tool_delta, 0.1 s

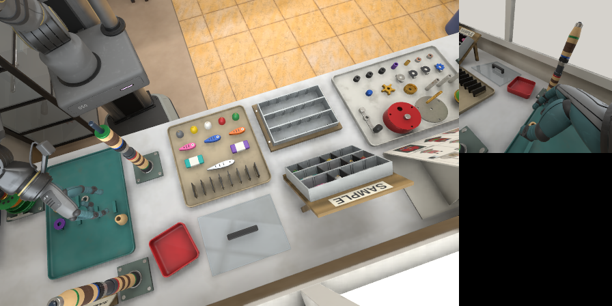R -338 551 92, 45 87 22, 44 0 -90, 23, tips 12 14 104, 13 64 106, 5 37 62. Base. Camera 1419, -5 93 35, 100 6 0

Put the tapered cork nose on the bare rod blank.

R452523533491500514501t500500500i500500500m500500500 B500500500
